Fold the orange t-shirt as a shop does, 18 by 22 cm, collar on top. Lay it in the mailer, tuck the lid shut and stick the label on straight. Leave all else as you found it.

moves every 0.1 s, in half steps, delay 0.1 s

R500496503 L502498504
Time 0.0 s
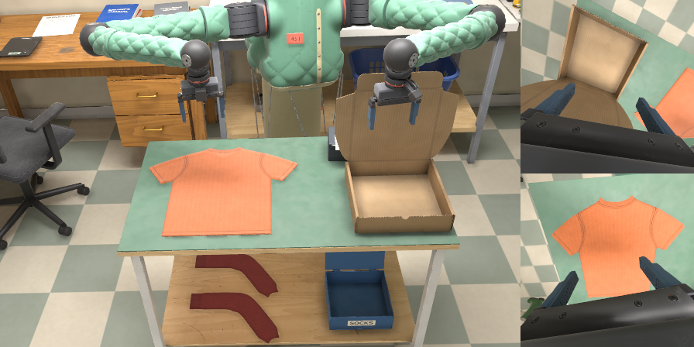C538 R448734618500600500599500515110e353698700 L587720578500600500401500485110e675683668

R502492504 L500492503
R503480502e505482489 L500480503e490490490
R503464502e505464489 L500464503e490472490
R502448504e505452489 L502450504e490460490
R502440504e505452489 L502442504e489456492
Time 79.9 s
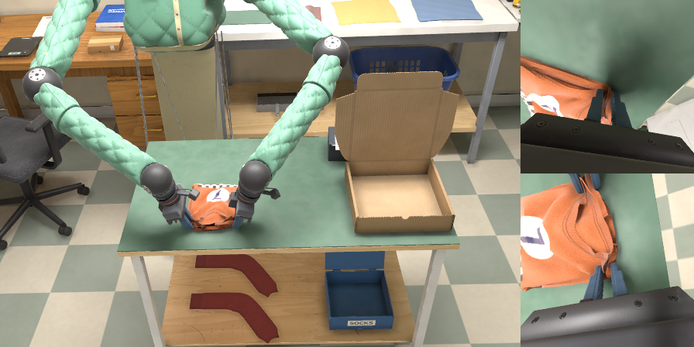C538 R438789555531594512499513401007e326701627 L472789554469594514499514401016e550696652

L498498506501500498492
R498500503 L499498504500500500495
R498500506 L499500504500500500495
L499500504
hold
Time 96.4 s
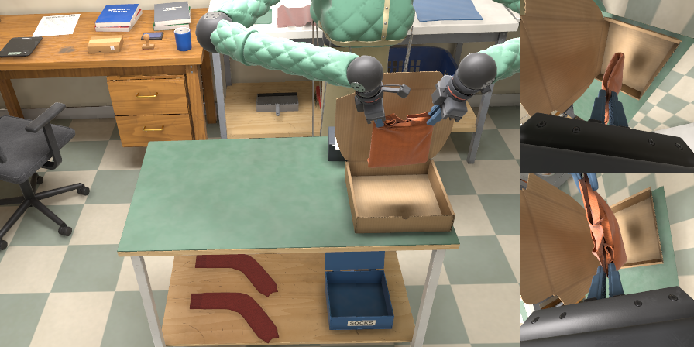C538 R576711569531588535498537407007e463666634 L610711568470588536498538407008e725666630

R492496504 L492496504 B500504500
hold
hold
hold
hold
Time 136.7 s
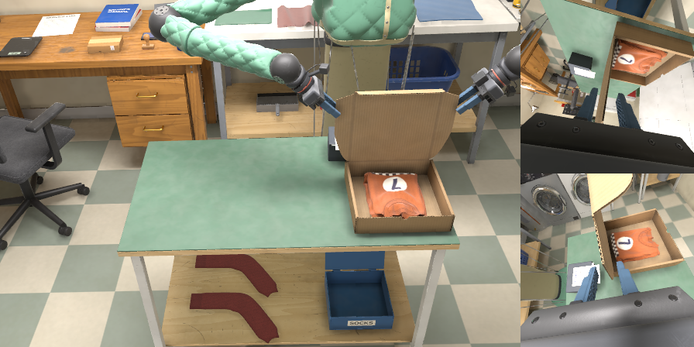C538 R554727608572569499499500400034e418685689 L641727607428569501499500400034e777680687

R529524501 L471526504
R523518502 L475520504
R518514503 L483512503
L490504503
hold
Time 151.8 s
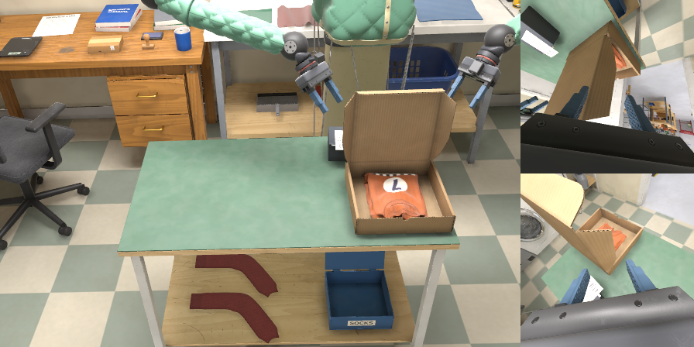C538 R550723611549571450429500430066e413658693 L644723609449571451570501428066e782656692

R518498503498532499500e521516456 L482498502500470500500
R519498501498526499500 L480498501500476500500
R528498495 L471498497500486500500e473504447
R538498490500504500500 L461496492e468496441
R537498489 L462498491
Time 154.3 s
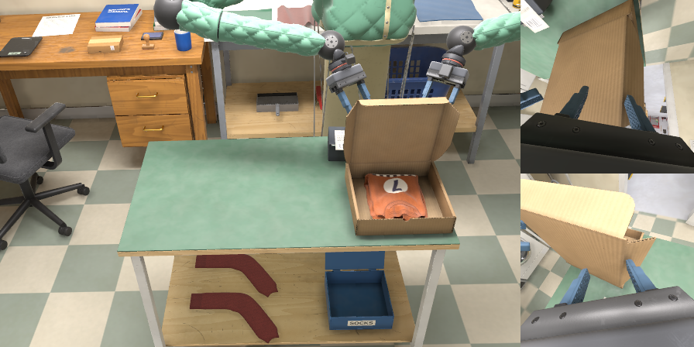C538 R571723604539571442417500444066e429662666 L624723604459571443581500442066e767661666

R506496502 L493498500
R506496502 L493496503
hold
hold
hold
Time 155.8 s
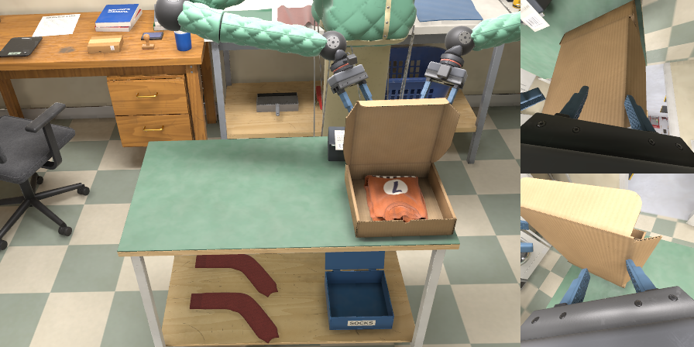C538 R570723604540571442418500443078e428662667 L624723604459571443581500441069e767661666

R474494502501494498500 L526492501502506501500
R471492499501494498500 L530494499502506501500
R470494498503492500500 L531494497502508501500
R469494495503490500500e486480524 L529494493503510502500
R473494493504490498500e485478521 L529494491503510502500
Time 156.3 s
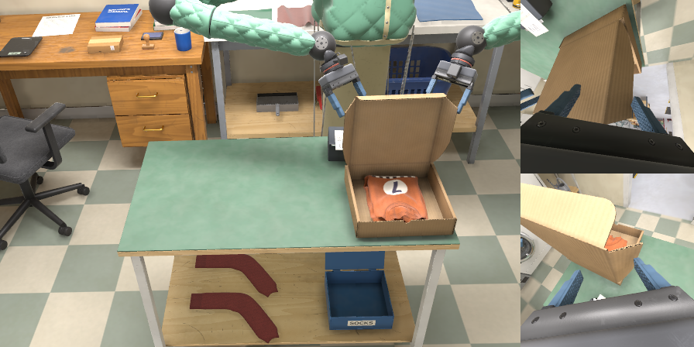C538 R563722604544571446421502438091e422659676 L631722603454571446577501436092e773658675

R480494491504490498500 L521496490503510502500
R485496490504488498500 L514496490502512501500
R492496487501490498500 L506496487502510501500e496482495
R498498486501492498500 L500498486502508501500
R509498484 L488496482
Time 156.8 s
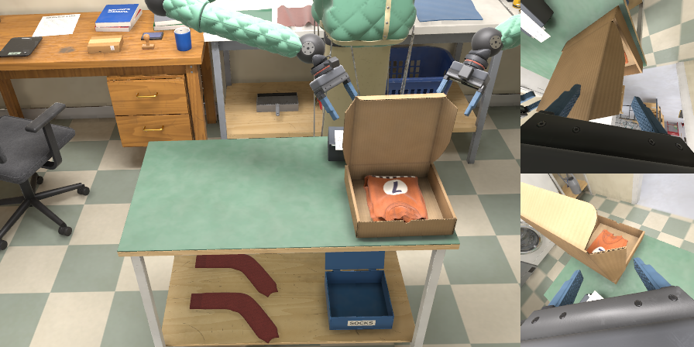C538 R559722600550572452427505431091e420655678 L635722600449572453571504430092e775654678

R519500479 L478500480
R524500483 L475500483501500498500
R522498486 L478498487
R517496493 L483496493500500500500
R515496496 L483496496
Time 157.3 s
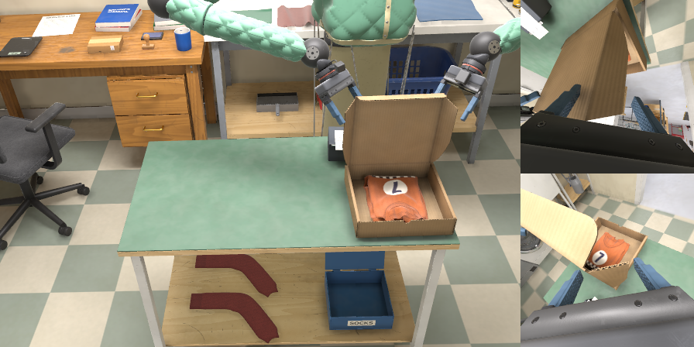C538 R564722595551572453428505431091e424656672 L630722594448572454570505429092e770654671

R511498498 L488496499
R508498499 L491498499
hold
L497498500
hold
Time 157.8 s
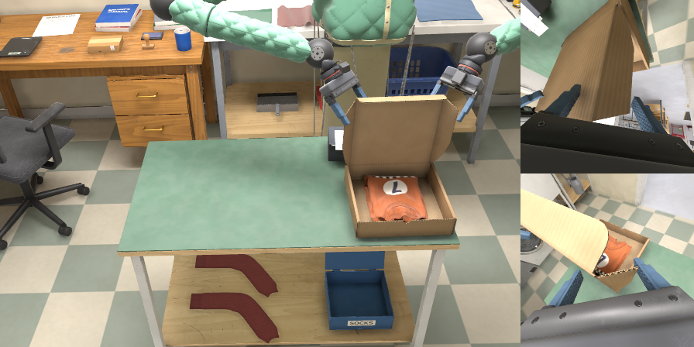C538 R566722594551572453428505431091e425656670 L628722593448572454570505429092e769655669

hold
R500496503
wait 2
R503498502 L498498503
R506498502 L495498504
R509498501 L490498503
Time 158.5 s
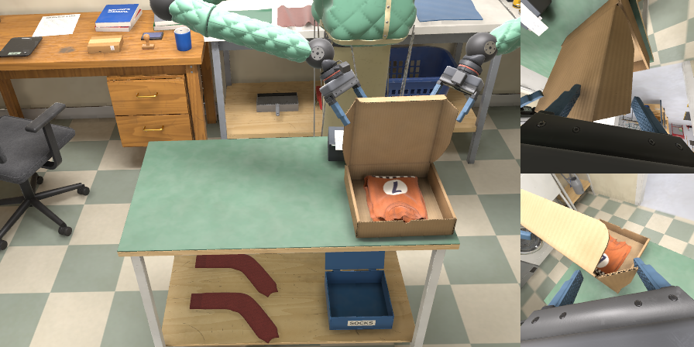C538 R567722594551572453428505431092e426656670 L628722593448572454570505429092e769655669

R510498502 L489498502
R513498502 L486498502e485498480
R515498503e514496476 L483498503e482500477
R518498503 L481498503e483498476
R522496503500500500500 L478496504
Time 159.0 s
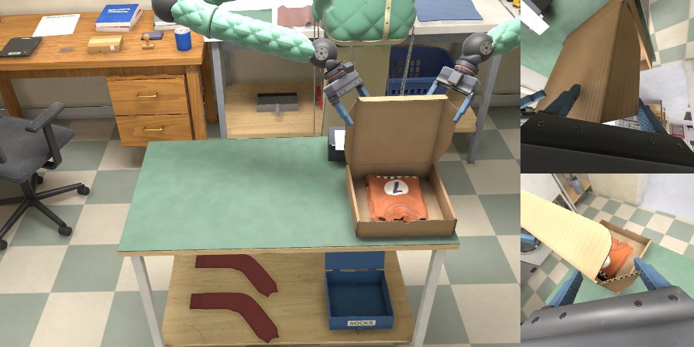C538 R569722594551572453429505430094e428655667 L625722594448572454570505428094e767654666

R526498501 L476498503
R526498501 L474498502
R523498502 L477498501
R520498499 L480498501
R517498500501510498492 L483498500500490503492
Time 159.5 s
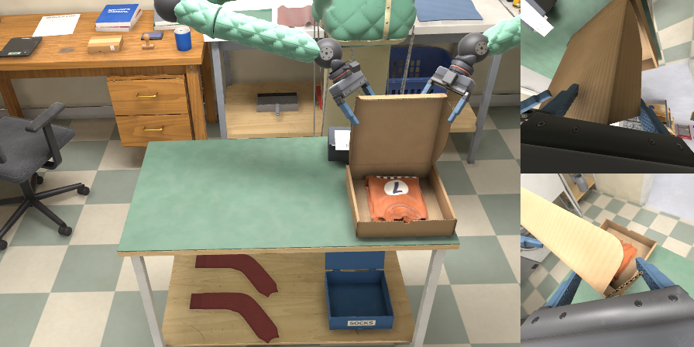C538 R574722594553572455432504427099e430655664 L621722594447572456567504425099e764654663

R513498499 L486498500
R511498498
R508498499498514499504
L494500498499486502504
hold
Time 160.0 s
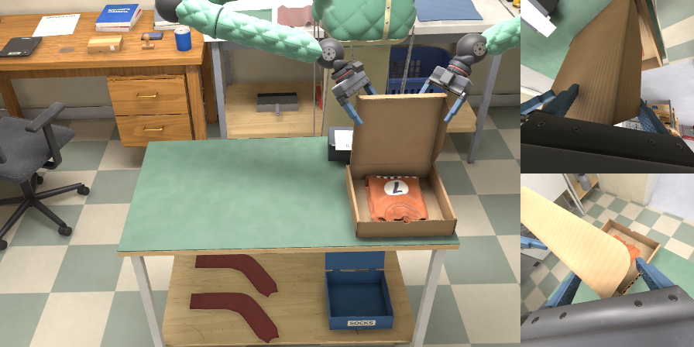C538 R575722595554572456433504425097e431655663 L619722594445572457565504424097e764654662

hold
hold
hold
L498498503
R498498499
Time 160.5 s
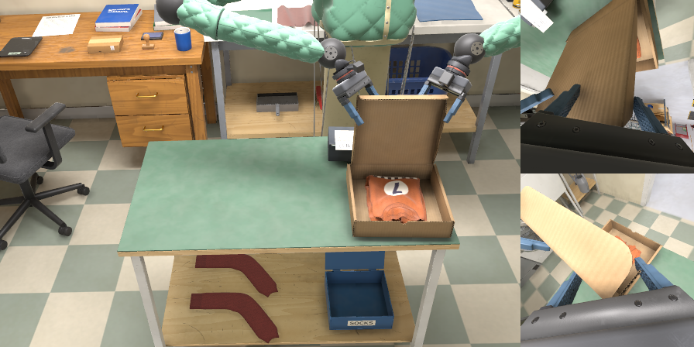C538 R576722594552572455431505428095e432656662 L618722593447571454569504428093e763656661

hold
R498498499500506500500
hold
R500498497500504500500
R500498497500502500500
R501498496500498500500
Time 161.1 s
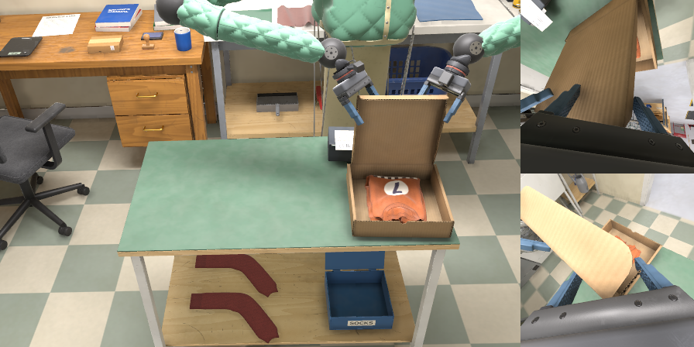C538 R576722595553572455431505428094e432656662 L618722593448571454569504428093e763656661

R502498494498492499500
R503498495498490499500 L499496504502500501490
R504498498498492499500
R503498500500494500490
Re510492490 L499498502500498500508
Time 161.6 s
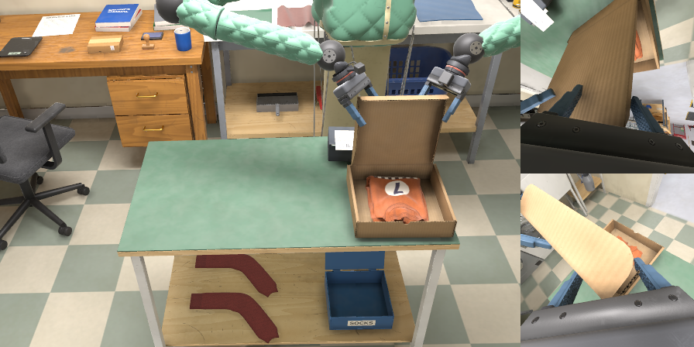C538 R577722593556572458436505423092e432655662 L618722594447572454569505428084e763655661

hold
R497496498500504500506
L499496504
hold
R501498506500500500500 L499498502
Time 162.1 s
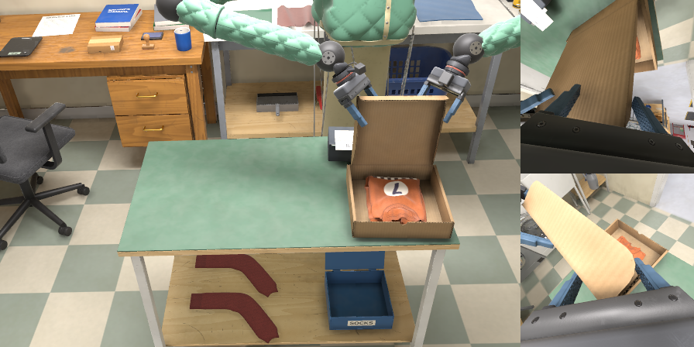C538 R577722593557572460438505422093e432653662 L618722594448572454570505429092e763656661

L499498502
hold
hold
hold
R500500497503500500500 L498498499
R500500493 L499498494503500500500
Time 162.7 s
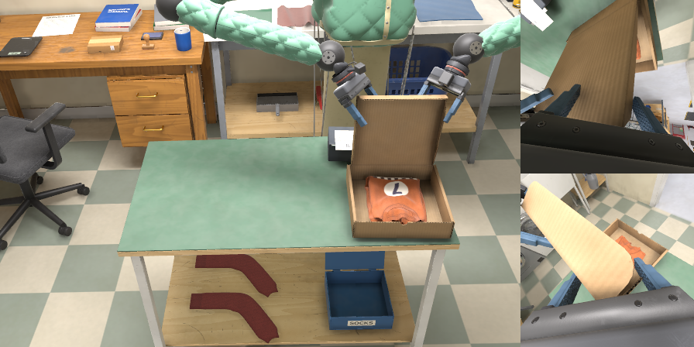C538 R577722594557572461439506421093e432653662 L618722593448572454570505429092e763656661

R501500488506500499500 L498500489507500500500
R500502486508500499500 L498500486510500500500
R498504482513500499500 L498502482513500499500
R499504477514502500500 L498504479513500499500
R499506473514502500500 L497504473516500499500
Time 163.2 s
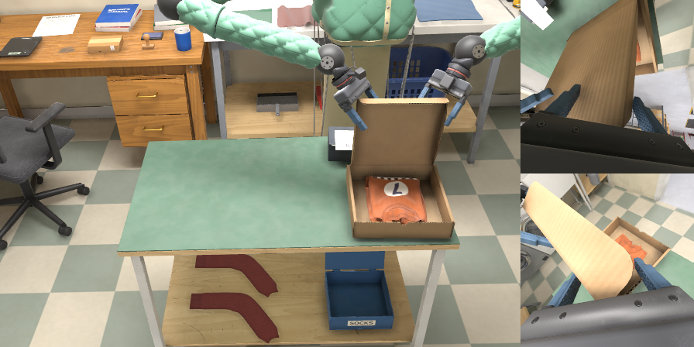C538 R577723589558574467439513422093e434651659 L618723589448576460570511429093e760653658

R499508470517500500500e526494470 L496506471518500498500e467482467
R497510469518500498500e527500472 L496508471520500499500e470484467
R499512470518502498500 L496510471518500498500e467492467
R499514470519502501500 L496510471518500498500
R499514470519500501500 L496512471520500499500
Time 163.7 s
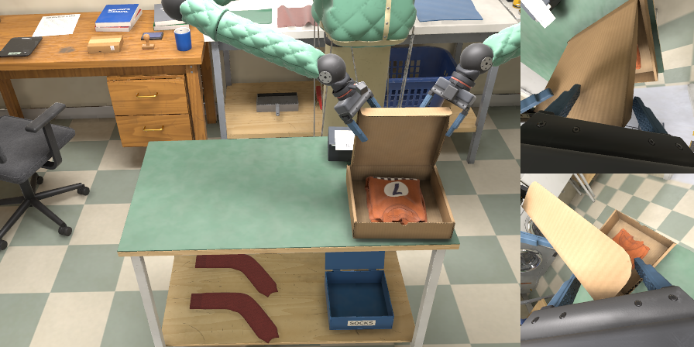C538 R576726581559578480439527425093e439652654 L618726581449582473570521432093e754650652

R499516470519500501500 L496512471520500499500
R499518470518502498500e533522467 L498514472518500498500
R499518473517502500500 L498516472518500498500
R499520473517502500500 L497516473518500498500
R498524474520502499500 L498520474520498499500
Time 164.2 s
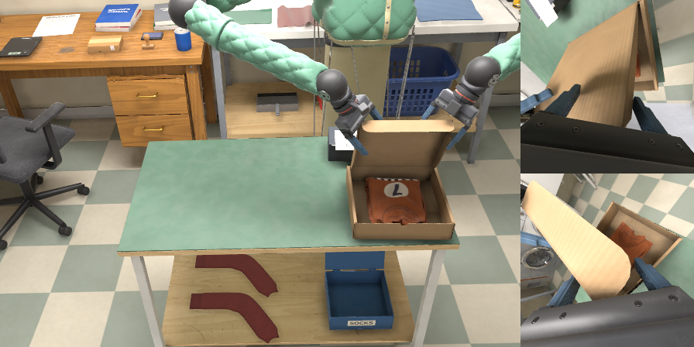C538 R576731572560580494440540430093e445656648 L617730572450586489570533436093e747651645

R498522474520502499500 L498520474520498499500
R500524476519502501500 L498522474518500498500
R500524476519502501500 L497520476518500498500
R499524477517502500500 L496522478518498498500
R500524478517502500500 L496522478518500498500
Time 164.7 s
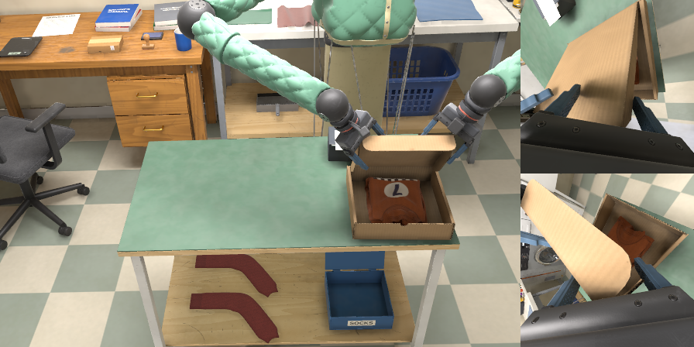C538 R575737565561579509441553439093e451663643 L617736565451587504570543444093e740656639

R501524481516500501500 L498522482516500499500
R500522486513500502500 L499518484514500498500
R501518488510502502500 L498514489513498499500
R500514493509502501500 L499512492510498500500
R501510496507502500500 L499508494507500500500
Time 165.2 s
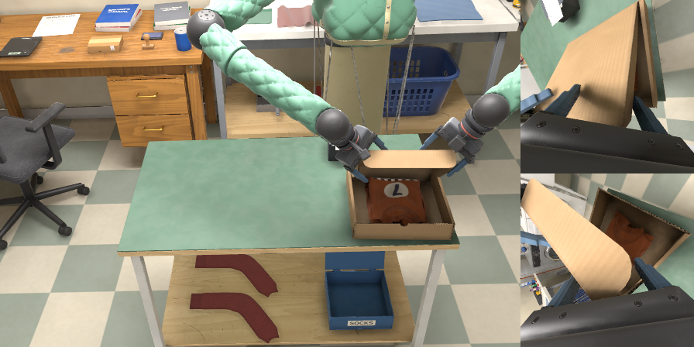C538 R575743560561576520441561447093e457668639 L616742560451586516571550450092e734661634

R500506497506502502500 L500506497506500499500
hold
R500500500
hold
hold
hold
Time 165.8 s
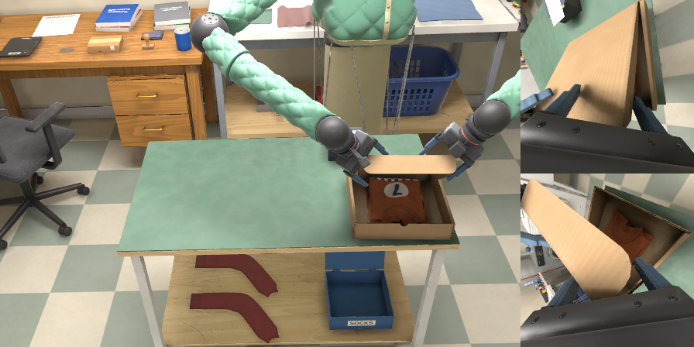C538 R575744559562576522441563449093e458669638 L616743559451585519571551452093e732662633

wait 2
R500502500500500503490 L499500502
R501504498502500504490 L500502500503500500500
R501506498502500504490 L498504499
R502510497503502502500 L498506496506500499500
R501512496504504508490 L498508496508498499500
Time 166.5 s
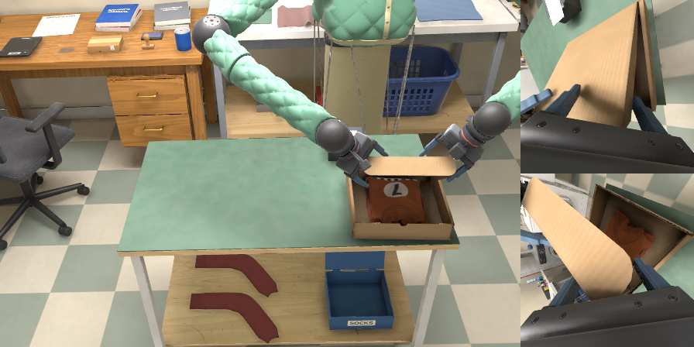C538 R575746559562575525442564451094e460670637 L616745558452585521571552453093e731663633

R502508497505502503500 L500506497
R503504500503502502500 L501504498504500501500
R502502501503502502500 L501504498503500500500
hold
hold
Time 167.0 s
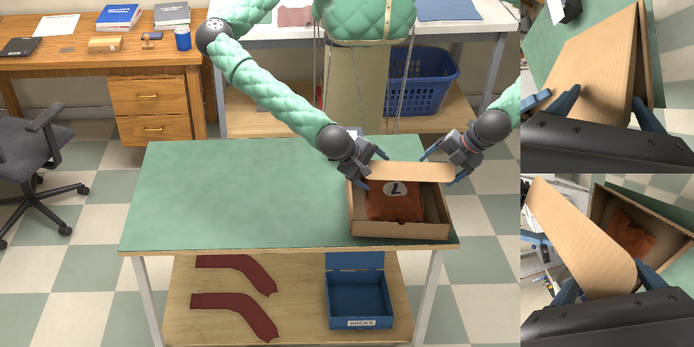C538 R576747558563572528443568453088e462672636 L616747557452584524571554455092e729665631

hold
R494508498499506512491 L499496502504500501500
R493514495502506514500 L497498500507500500500
R492518494505506513500 L497504498508500499500
R495522494505506513500 L496508495508500499500
R494526491506506512500 L497512493511500498500
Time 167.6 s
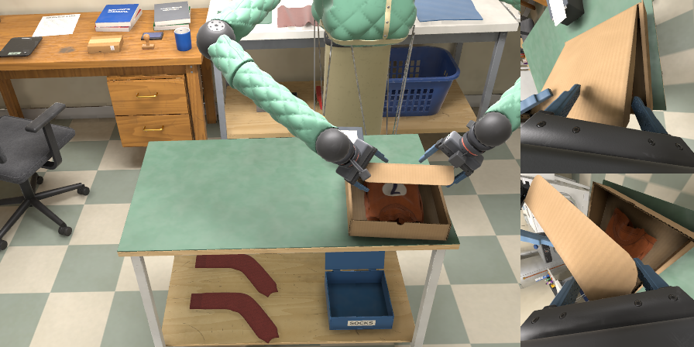C538 R575749557563571531443569456088e464674635 L616748556452583528572555458092e726666630

R494528491508506510500 L497514493512500496500
R494530491508506510500 L496516492512500496500
R494530491509506511500 L495518494513500499500
R495528494509506511500 L498516496511500498500
R496524495505504511504 L500512497510500497500
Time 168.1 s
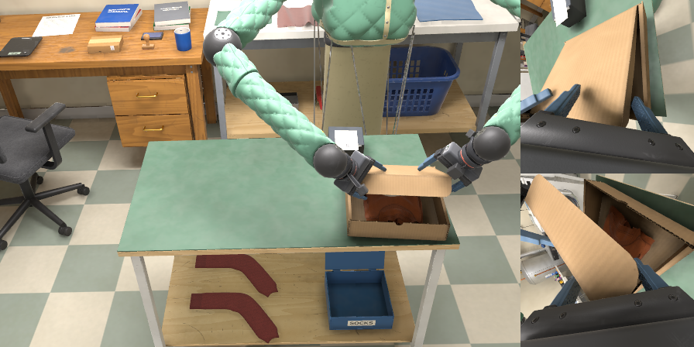C538 R574755554564566538444575465086e469680633 L615753553454580537573559464092e719671626

R497516498503504510500 L500506497507500497500
R500510500e532502479 L498504499
R500506500 L499502502502500501500
L499498502
hold
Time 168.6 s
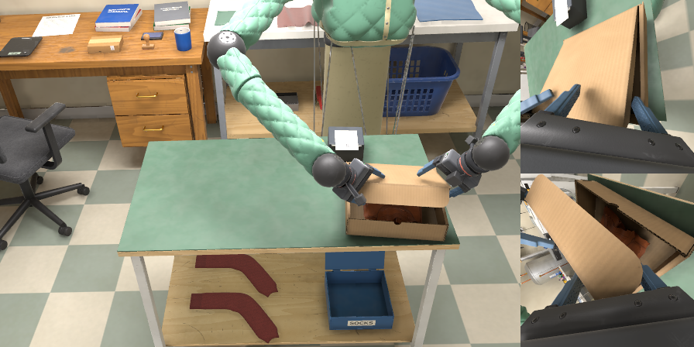C538 R573758553564566540442575468085e470680632 L615755552455579541573559467092e716672625

hold
hold
hold
R502508501503502507500 L499502502503500500500e469510488
R500512500505502506500 L500506500506500499500
R501514498505502506500 L498510499507500500500
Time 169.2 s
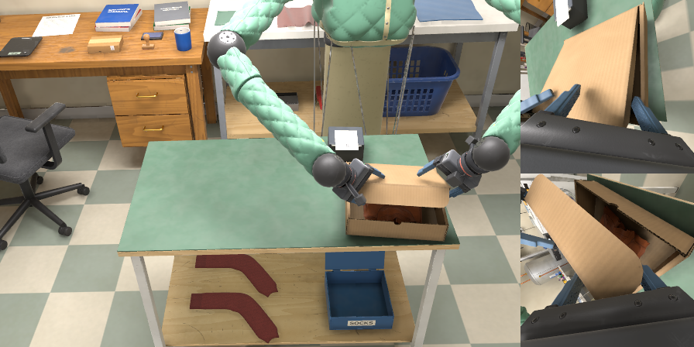C538 R573758553564565541443576469084e472681632 L615756552455579542574559468092e715672624

R501514498505502506500 L501508498507500500500
R500508500 L510498500
L519488501
L528480502
L529474503500502500500
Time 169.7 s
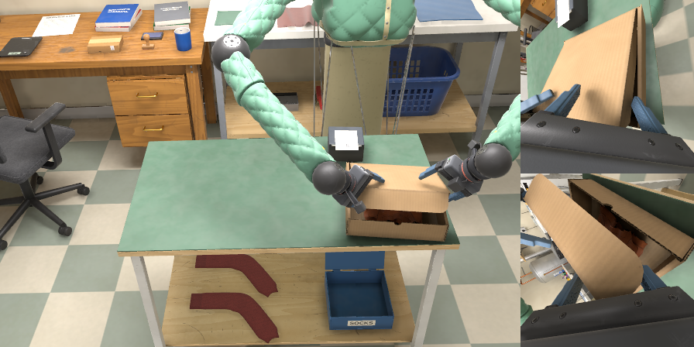C538 R573761553564563544443577472084e473682631 L617756551455577545574560470092e715672625

L524472500496510499500
L511470498488518499500
L505466493484526499500
L504462491482530497500
L504462488482530497500
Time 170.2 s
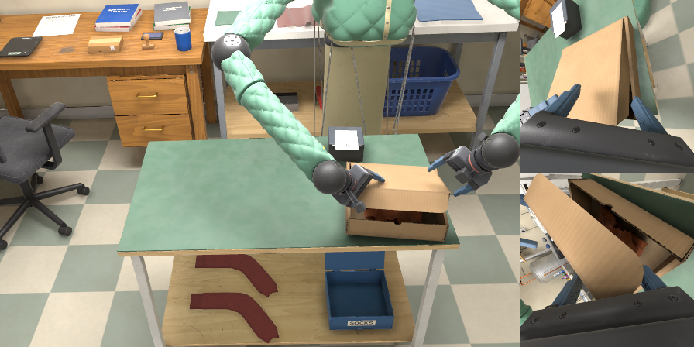C538 R573761553564563543442577472084e473682631 L621749550462581544569557454092e716667624

L502466487484530499500
R500500503 L503470485484530499500
L502476487482530497500
L501482488482528497500
L499490492482528497500
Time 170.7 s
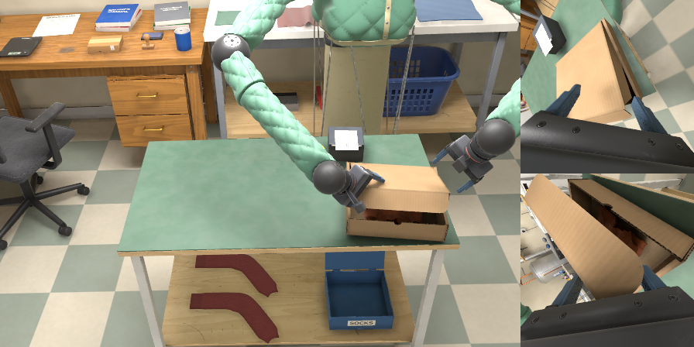C538 R573761553564563543442577472084e473682631 L622742546476589540553546429092e712661622

L496496495481528499500e467494484
Re522506489 L491498496480530498500
L485500497480528498500
L479500495480528498500
L477508498480528498500
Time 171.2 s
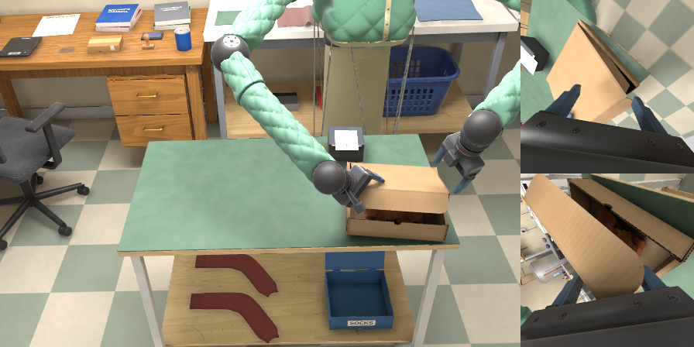C538 R573761553564564543442577472084e473682631 L619742544486595529533532411092e709656621

L471506497480530498500
L470508498482528497500
L467510499482528497500
L466512500480528498500
L466514500480528498500
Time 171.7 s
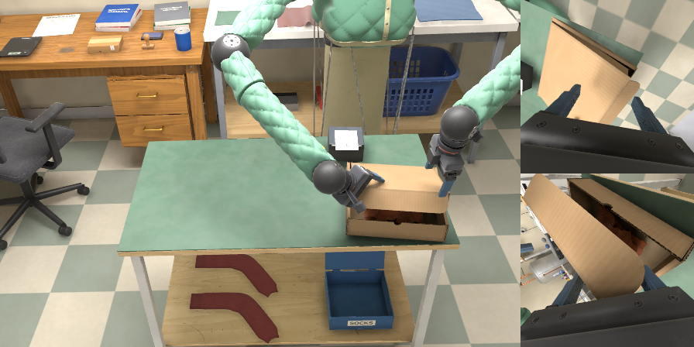C538 R573761553564564543442577472084e473682631 L611745543494599514508515401092e704654619

L470514501482524497500
L474516502484522499500
L481516503490516500500
L484520506494508501500
L488522504497504500500
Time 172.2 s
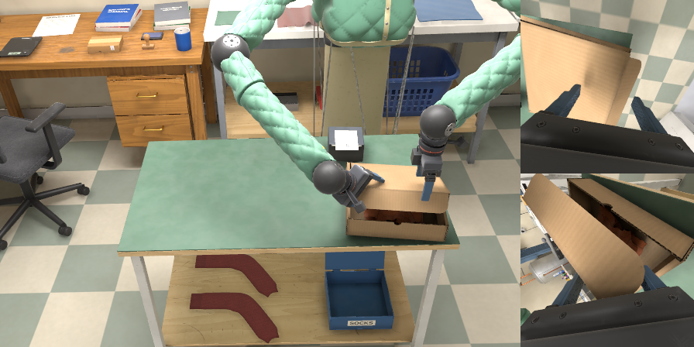C538 R573761553564564543442577472084e473682631 L604750543497600502489502401092e700656618

L491520506
L497510505
hold
hold
hold
L502496501
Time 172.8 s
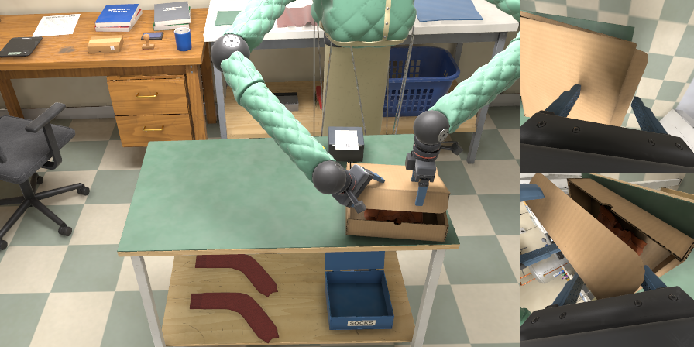C538 R573761553564564543442577472084e473682631 L602754543497600501488501401092e699657617

R500498503499500504524
hold
hold
R502498501497502505500
hold
hold
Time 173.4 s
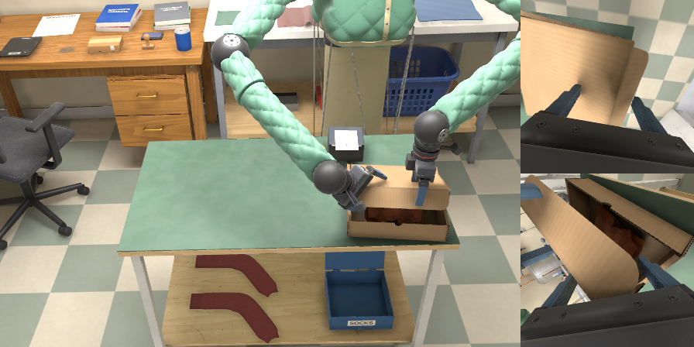C538 R573761553563565543441576472108e473681631 L602754543497600501488501401092e699657617

hold
R500500503
R499500502
R496494499
R492486494
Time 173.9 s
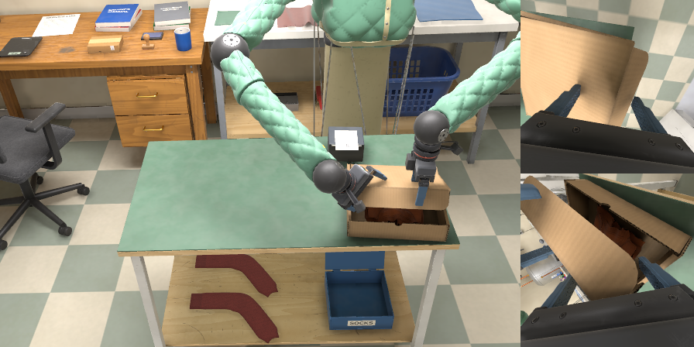C538 R572761552563565542440575472108e473681631 L602754543497600501488501401092e699657617

R485482490
R478478487
R467470482
R462462478
R466458479500502503500
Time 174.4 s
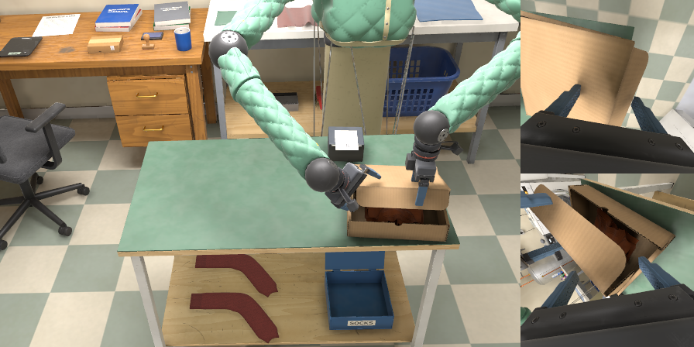C538 R565755548563565542440575472108e472679631 L602754543497600501488501401092e699657617

R474456484499504504500
R488460506496508512500
R499466529493512520500
R508468547494514523500
R511472561494514523500e475450512
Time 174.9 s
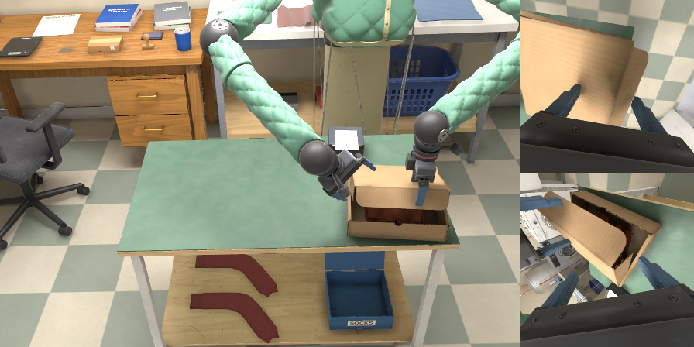C538 R562746551557574535429566475108e463668634 L602753543497600501488501401092e699657617

R512476570492514521500
R513478572491516523500
R514486571494516523500
R516488565494514523500
R519494560495512521500
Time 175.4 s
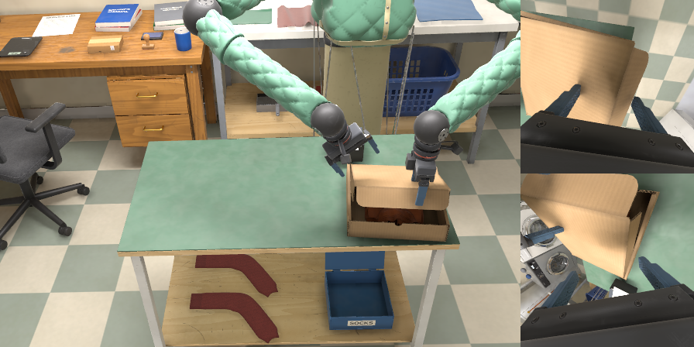C538 R565742568545587522415549482108e454653640 L602753543497600501488501401092e699657617

R519496553495512518500
R523502550496512517500e518472488
R527506548496512517500e527470482
R534510546496510517500
R537512545496510517500
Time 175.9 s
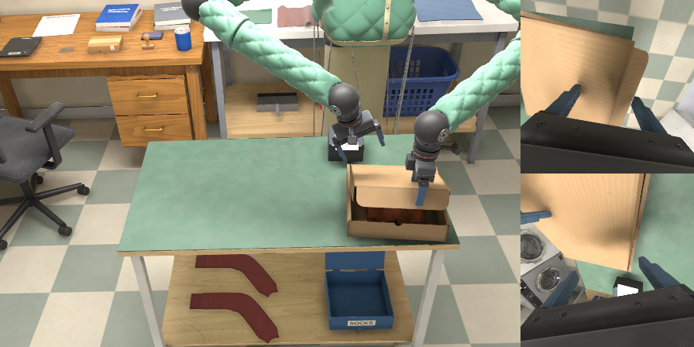C538 R571744581533593514407534490108e457642639 L602754543497600501488501401092e699657617

R540516545496510517500
R547520545496510517500
R549526542496510517500
R552528541494510515500
R556530539494510515500e585490455
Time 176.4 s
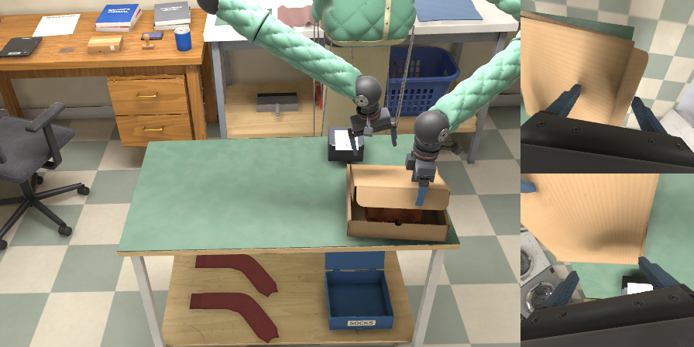C538 R583750592520598507402520498108e470635632 L602754543497600501488501401092e699657617

R559536541495512518500
R561540538495512518500
R564544537494510515500
R559544531495510514500
R554540528496508512500
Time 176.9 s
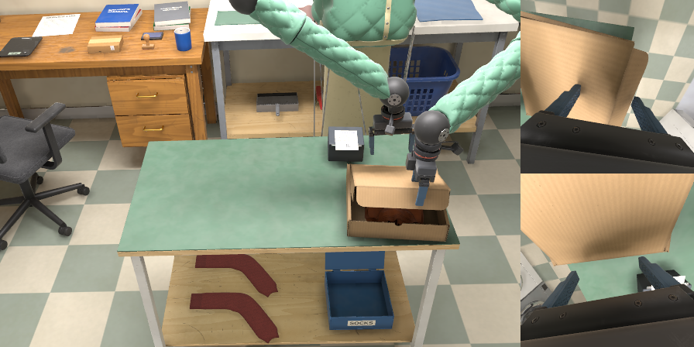C538 R599762601506600502400506508108e494634621 L602754543497600501488501401092e699657617

R544532521498506510500
R536528518497506508500
R527522514495504507500e555518485
R518516513497502505500
R510506507499502502500
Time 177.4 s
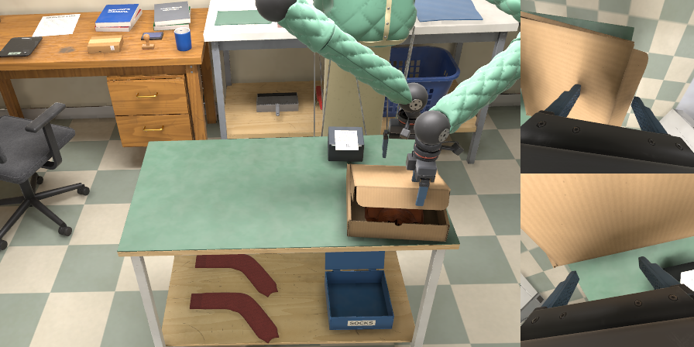C538 R608770605498600499401498512108e510636617 L602754543497600501488501401092e699658617

hold
R499496502500500500500
hold
R499498502
R499506502 L500498503
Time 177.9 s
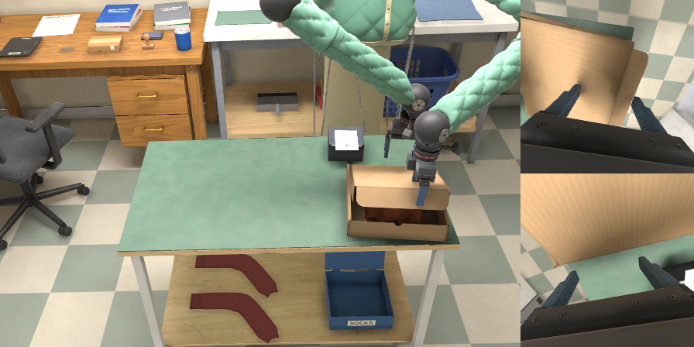C538 R608770605498600499401498513108e511637617 L602754543497600501488501401092e699658617

R500514503 L500500503500500497500
R500522503501500498500 L499502504
R502530501501498498500e489560495 L498504503500500497500
R503534500501498498500e481578496 L498506503500500497500
R502534501e490568498 L498506503500500497500
